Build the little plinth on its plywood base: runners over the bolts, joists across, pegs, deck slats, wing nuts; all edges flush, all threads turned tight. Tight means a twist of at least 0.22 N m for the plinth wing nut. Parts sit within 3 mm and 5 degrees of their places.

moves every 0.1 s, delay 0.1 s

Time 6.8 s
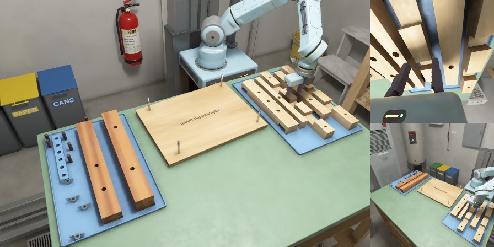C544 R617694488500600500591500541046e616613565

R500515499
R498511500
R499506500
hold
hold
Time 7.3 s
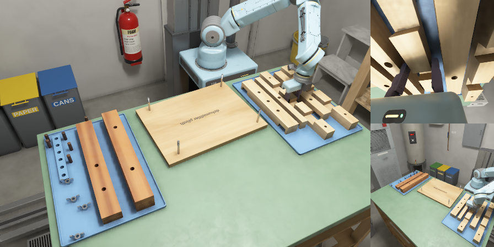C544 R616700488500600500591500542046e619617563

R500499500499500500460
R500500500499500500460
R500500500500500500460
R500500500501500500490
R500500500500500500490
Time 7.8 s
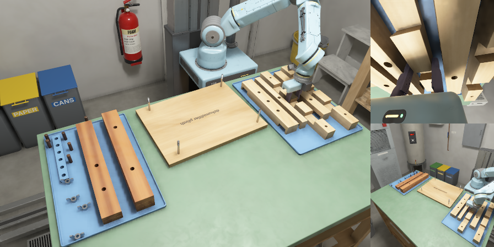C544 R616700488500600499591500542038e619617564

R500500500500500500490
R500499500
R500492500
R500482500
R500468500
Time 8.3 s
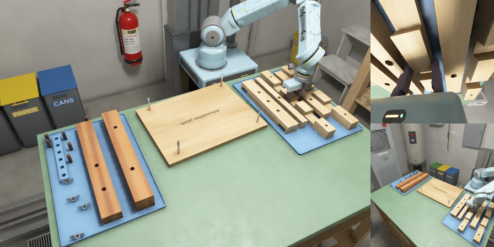C544 R616698488500600500591500542037e618616564

R498456499500499500500
R490453495500495500500
R481458489500490500500
R473475483500486500500
R467490480500484500500
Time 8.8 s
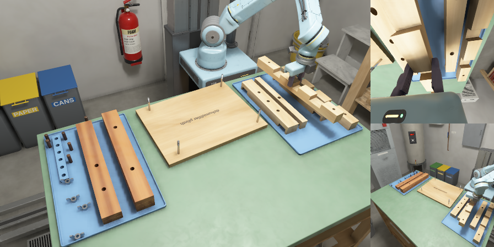C544 R611677485500600500586500551037e609604564

R465498480500483500500
R465499481500483500500
R465499480499483500500
R465499479499482500500
R465499480500483500500
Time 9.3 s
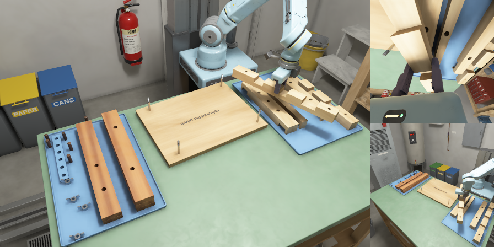C544 R591676474500600500564500577037e597598552

R465499480500483500500
R465499480500483500500
R465499480499483500500e489503479
R465499480499483500500e496509479
R466500480500483501500e492508478
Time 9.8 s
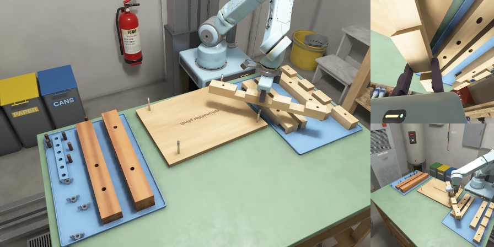C544 R572676463501600500535500594037e587596539

R464499480500482501500e489508476
R465499480500482500500e491510476
R466499480499483500500e489510476
R465500480499483500500e482507477
R465499481500484500500e484510476
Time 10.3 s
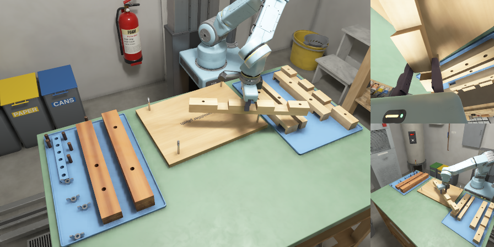C544 R555676453500600500504500600037e582601527

R468500482500485500500e501525473
R471500483500485500500e517543469
R481499488499490500500e518540476
R493499495499496500500e509520489
hold
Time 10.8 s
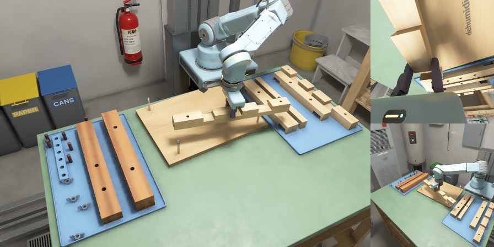C544 R539676444500600500477500597037e583616512

hold
hold
R501499500500499500500
R501499501 B500499500
R502499502 B500497500
R503499502 B500496500
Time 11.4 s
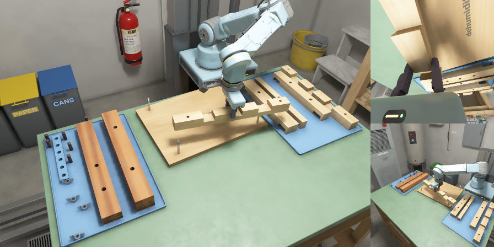C544 R539676444500600500475500597037e584617512

R505499502 B500495500
R506499502 B500494500
R507499503 B500492500
R508499504 B500491500
R509499504 B500490500
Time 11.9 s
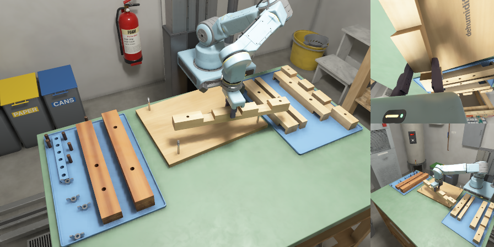C544 R539676444500600500475500597037e583617512

R510500504 B500490500
R511500505 B500489500
R512499506 B500487500
R512499506 B500486500
R512499506 B500486500
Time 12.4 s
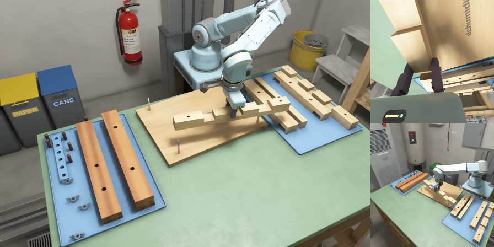C544 R539676444500600500475500597037e581616514

R514499506 B500486500
R514499506 B500485500
R514499506e511502509 B500484500
R515499507 B500484500
R515500507 B500484500
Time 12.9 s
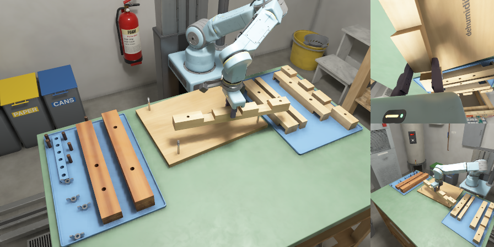C544 R539676444500600500475500597037e579616515

R515499507 B500483500
R515499507 B500483499
R515499508 B500483499
R515499507 B500484500
R516499507 B500483500
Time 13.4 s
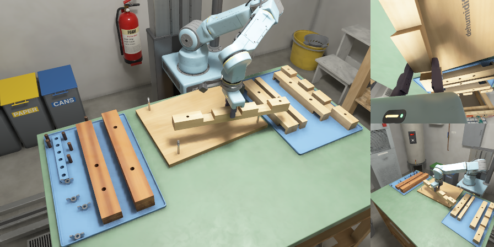C544 R539676444500600500476500597037e576616517

R516499507 B500483500
R514499507 B500484500
R515499507e510504509 B500485500
R514500506e510504509 B500485500
R513500505 B500485500
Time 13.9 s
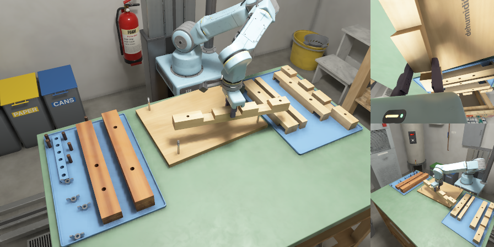C544 R539676444500600500476500597037e572616519

R512499506 B500486500
R512499506 B500487500
R511499505 B500488500
R511500504 B500489500
R509499504 B500490500
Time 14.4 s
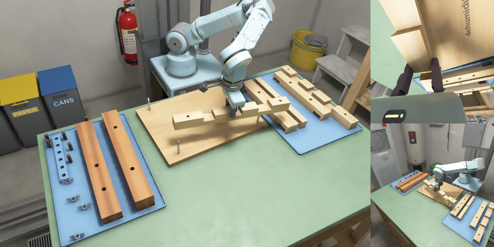C544 R539676444500600500475500597037e569617520

R509499504 B500491500
R507499504 B500492500
R506500503 B500493500
R505499502 B500494500
R504499502 B500495500
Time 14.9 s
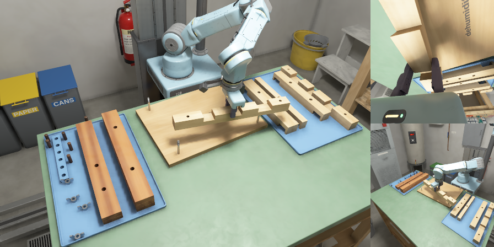C544 R539676444500600500476500597037e566617521

R503499502 B500497500
R502499501 B500498500
hold
hold
hold
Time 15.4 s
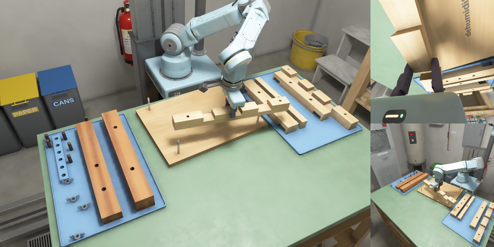C544 R539676444500600500476500597037e565617521

R494499496500497500500e492492496
R486499492500493500500e482484491
R477499487500489500500e471477485
R472500485500487500500e466476482
R478503487499489499500e472483485
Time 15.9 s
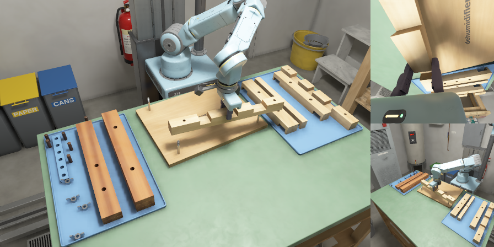C544 R535676442500600500468500595037e558611517

R488507493499494499500e485493490
R496506498e495499496
R498501499500499500500
hold
R500499500
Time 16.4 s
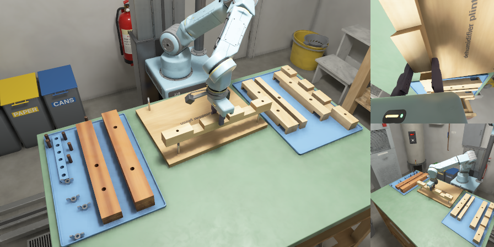C544 R527678437500600500456500590037e550607513

hold
R501500500500499500500
R501501500500498499500
hold
R500501500
R500503500
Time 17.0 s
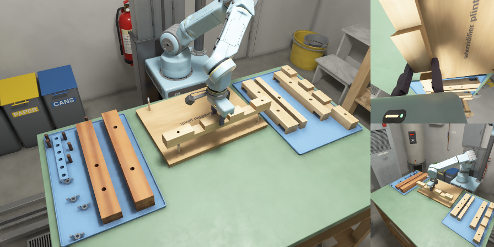C544 R527679437501600500454500589037e550607512

R500505500
R500506500
R500506500499500500500
R500504500
hold
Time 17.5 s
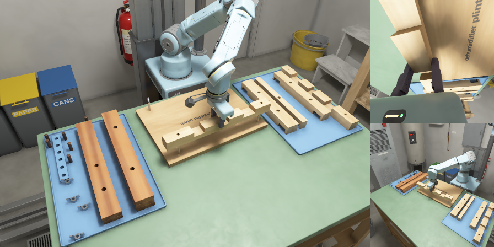C544 R527681437501600500454501589037e551608512

hold
hold
R500505500
R500511500
R500517501
R500520501
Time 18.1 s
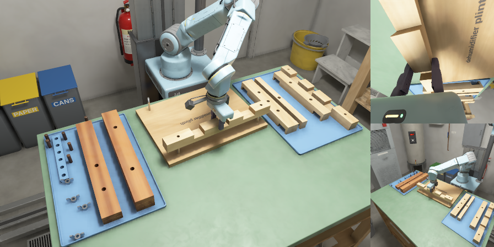C544 R527684437501600499454501589037e551609511

R500520501
R500519500
R500514500
R500509501500500500510
R500505501
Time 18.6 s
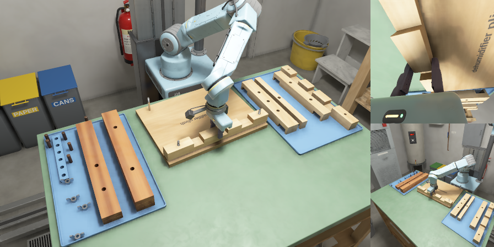C544 R527695437501600499454501589037e554614508

hold
hold
hold
R499499501
R499498502
R499494502
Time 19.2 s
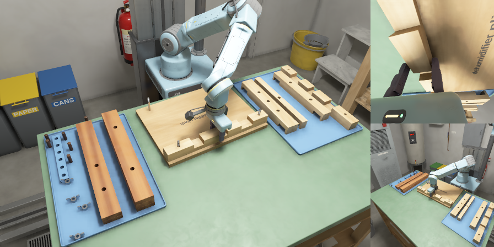C544 R527696437501600499454501589048e554614508

R499487501
R500475500
R500464500
R500459500501500501500
R500462500
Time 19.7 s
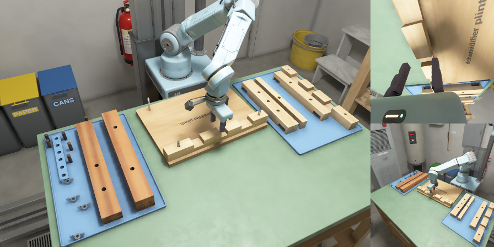C544 R526683438501600499454501589048e551608511

R500472500
R500482500
R500492499
hold
hold
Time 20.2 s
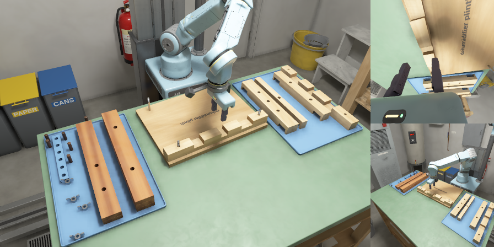C544 R526672438500600500454500589048e548603514

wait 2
R501500501
R501499501
R502498501
R502497501499501501500
R503495502
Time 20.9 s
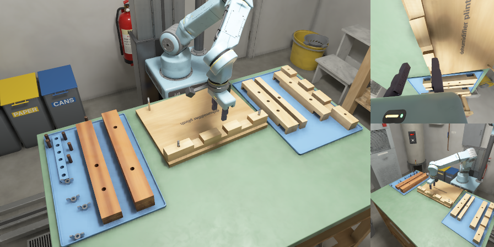C544 R527672438500600500454500589048e548603515

R505494503499501500500
R506494503498501500500
R506493504498501501500
R506491505498501501500
R507490505498502501500
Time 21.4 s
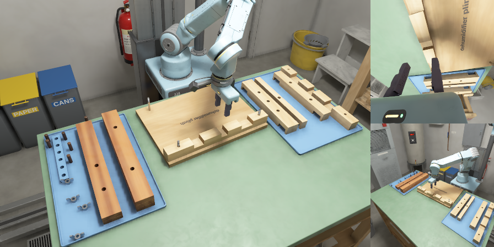C544 R529669440499600497456502590048e549602519

R508490506498502501500
R509489506498502501500
R509487507497502501500
R510487508497502501500
R511486509497502500500
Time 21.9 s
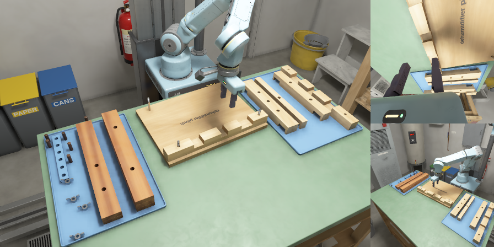C544 R534662443497600492459506591048e551599526

R510485509496503500500
R510484510496503500500
R511484511497503500500
R511484512497504499500e499492520
R511483513496504499500e497490522
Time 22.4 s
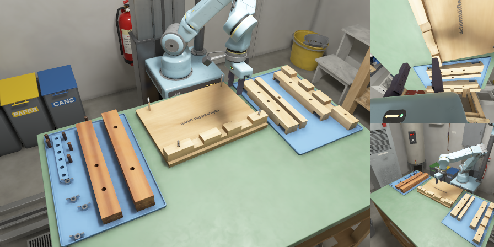C544 R539654448496599486464511593048e553596536

R510482514496504499500e497491523
R510482514496504499500e497492523
R509483514496504499500e495492522
R509482515496504498500e494492523
R509482516496504497500e493492523
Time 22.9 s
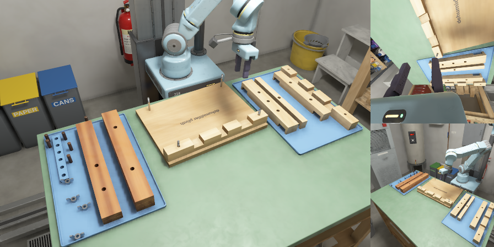C544 R545644456497598478472520594048e551591548

R509482516496505497500e491492523
R507482516496505497500e490492522
R506482516497505496500e489491522
R506483517497505496500e487491521
R505484517497505496500e486492521
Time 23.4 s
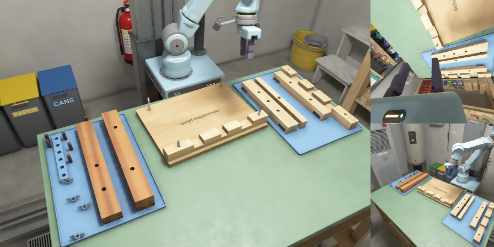C544 R550634465502596471483529594048e546587561

R504484517498506495500e485492520
R503484517498506494500e483491518
R502486516499506494500e482492517
R501487515499506495500e481492515
R500489514499506495500e480492514
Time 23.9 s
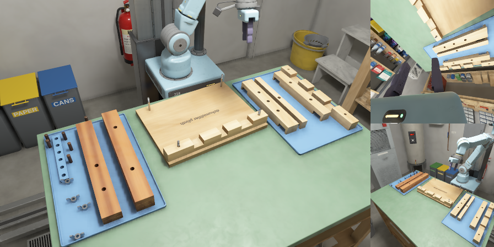C544 R551625475508594467497534594048e537582572

R500490514500506494500e479492513
R499491513501506493500e479493510
R499492512501506493500e478493509
R498493512501506494500e478493507
R498495510502506494500e478493505
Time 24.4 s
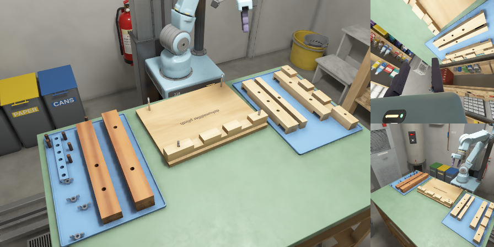C544 R551620481514593465511533594048e525578578

R498496509503506494500e478494503
R498497508503506494500e477494501
R499499508503506495500e479495500
R499501507504507495500e479495498
R499502506505507495500e480495496
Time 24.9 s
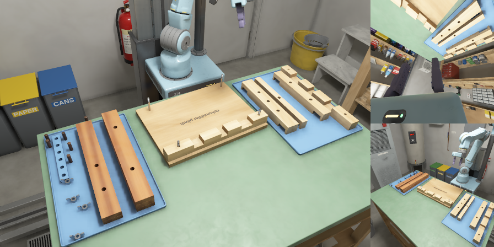C544 R550619487521592468526526593048e514575580

R499503504505506495500e481495494
R500505504505506496500e481495493
R500506504505506496500e483496492
R501508503505506497500e485497491
R501509503506506497500e486497489
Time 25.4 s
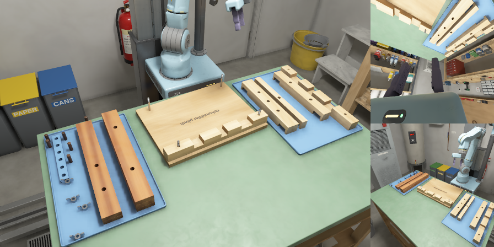C544 R550621489525593474540515591048e503572577

R502509503506506497500e488498489
R503510503506506498500e489498488
R504512502506506499500e491498487
R504512502505506500500e493498487
R505513503506506500500e494499486
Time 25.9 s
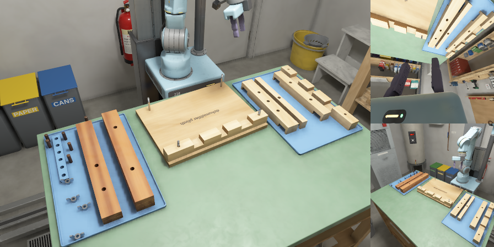C544 R551627490526595481550503586048e497571571

R505513503506506500500e495499486
R505514502505506500500e497499487
R506514503505505501500e498500487
R506515503505505501500e500500487
R506515503505505502500e501500487
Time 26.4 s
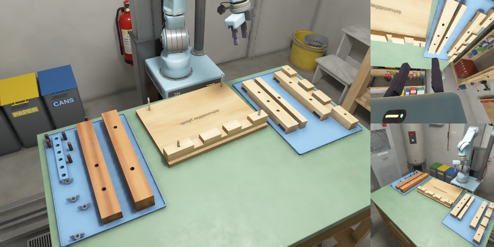C544 R554635492523597488559495580048e495571563

R506514504504505502500e502500488
R507514505504505502500
R506514505504505503500
R506514504503504503500
R506514504503504503500
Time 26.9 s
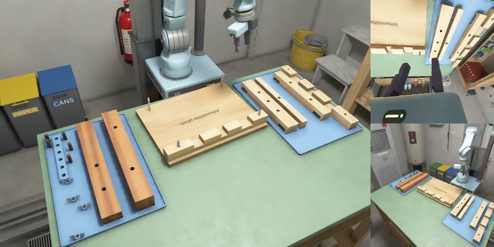C544 R558643494518598494567492574048e496571557

R506514505503504503500
R506513505503504503500
R505513505502504503500
R505513505502504503500e508501496
R505512506502503503500
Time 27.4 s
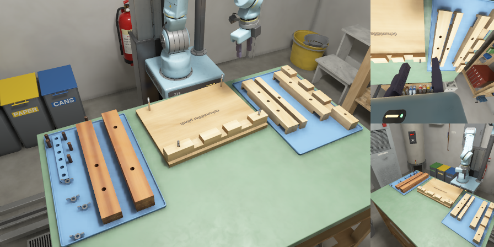C544 R561650497512599498573492568048e499571551

R506512506502504503500
R506512505501504503500
R504510504500503503500
R503509505501502503500
R503509505501502503500
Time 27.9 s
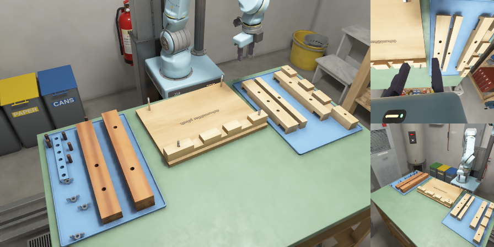C544 R564656499507600499577495563048e503572549

R503508504500502502500e508501500
R503507504500502502500
R503506504500502502500
R502506503500502502500
R502505503500501502500
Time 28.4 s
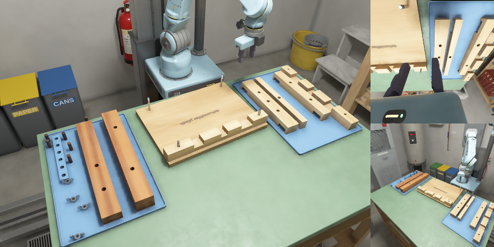C544 R565660502503600500580498560048e506573548

R501504502500501501500
R501503502500501501500
R501503502
R501502501
hold
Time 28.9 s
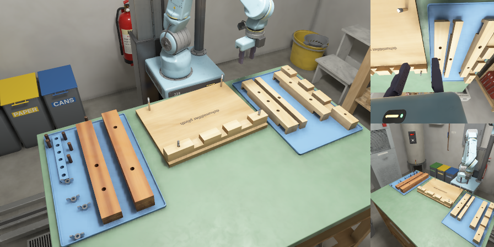C544 R566662503500600500581500559048e508573547

R500501500
hold
hold
R509501500500501501500
R519502499500502501500e516504495
R534505497500503500500
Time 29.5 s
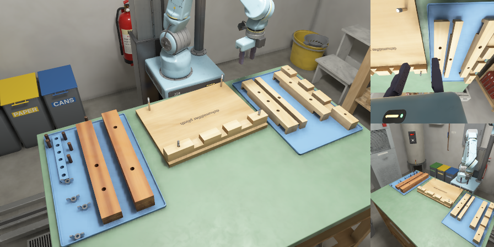C544 R567662503500600500581500558048e509573546

R544506497500503500500
R550507496501504500500
R553507496500504500500
R554507496500504499500
R554507497500504499500
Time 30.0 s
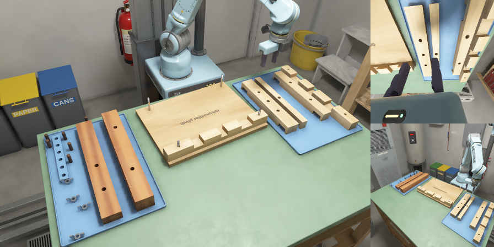C544 R591665501499600500585501553048e527580539

R552507496500504500500
R552507496500504500500
R553507496500504499500
R554507496500504499500
R551509496500503500500
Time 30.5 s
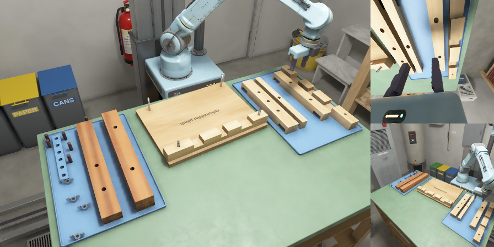C544 R617669499499600500588501547048e550595532

R549512496500503500500
R539520497500503499500
R528528498500502499500
R516532498
R507532498
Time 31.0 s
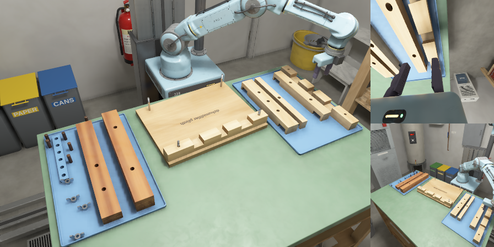C544 R642677497499600501591501542048e569617528

R502527500
R501519500
R500511500
hold
R499500500500501500500
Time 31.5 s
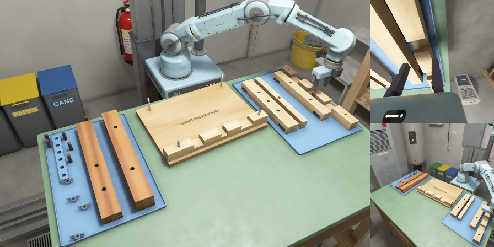C544 R646691497500600500591500541048e572622527

hold
hold
R501506499
R501512499
R501517499500499500500
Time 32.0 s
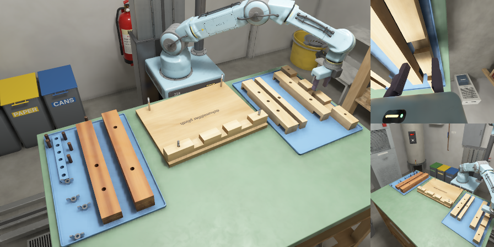C544 R645692497500600500591500541048e572623527

R500518500
R499516499
R498512498
R498506499
hold
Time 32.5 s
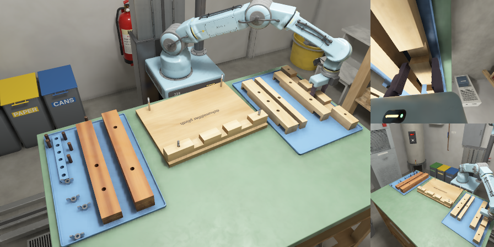C544 R645701496500600500591500541048e573625526

hold
R500499500499500500460
R500500500499500500460
R500500500500500500460
R500500500500500500462
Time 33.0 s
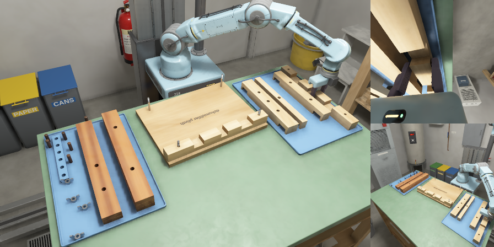C544 R645701496500600500591501541038e573625526

hold
hold
R500499500
R500492500
R500482500
